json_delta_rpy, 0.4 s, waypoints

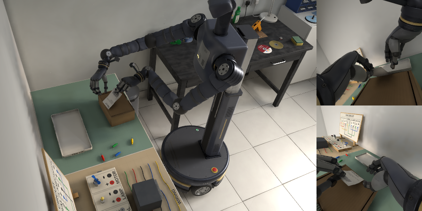R 674 -56 137, -11 53 -84, 78 57 26, 30, tips 15 24 125, 21 69 125, 4 70 125, -13 70 122, -28 72 109. L 592 -19 156, 69 33 -65, -50 -43 -75, 0, tips 15 -41 123, 24 -50 125, 6 -53 124, -11 -43 56, -22 -42 51. Base. Camera 767 1248 1366, -22 -66 -71, -97 24 8

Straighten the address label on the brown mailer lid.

{"right": {"position": {"x": -12.1, "y": 46.9, "z": -17.7}, "rotation": {"roll": 0.1, "pitch": -0.1, "yaw": -0.1}, "grip": 0.31, "thumb": {"thumb_x": 0.1, "thumb_y": 0.0, "thumb_z": 0.0}, "index": {"index_x": 0.0, "index_y": -0.1, "index_z": 0.0}, "middle": {"middle_x": -0.7, "middle_y": -0.1, "middle_z": 0.0}, "ring": {"ring_x": 0.0, "ring_y": -0.1, "ring_z": 0.0}, "little": {"little_x": 0.1, "little_y": -0.1, "little_z": 0.0}}, "left": {"position": {"x": -21.5, "y": -5.8, "z": -31.9}, "rotation": {"roll": 1.4, "pitch": -4.7, "yaw": -0.1}, "thumb": {"thumb_x": 0.0, "thumb_y": -8.6, "thumb_z": -3.1}, "index": {"index_x": -1.7, "index_y": 5.3, "index_z": -2.0}, "middle": {"middle_x": -0.4, "middle_y": 5.8, "middle_z": -2.9}, "ring": {"ring_x": -0.2, "ring_y": -0.2, "ring_z": -0.2}, "little": {"little_x": 0.5, "little_y": 0.0, "little_z": -0.2}}}
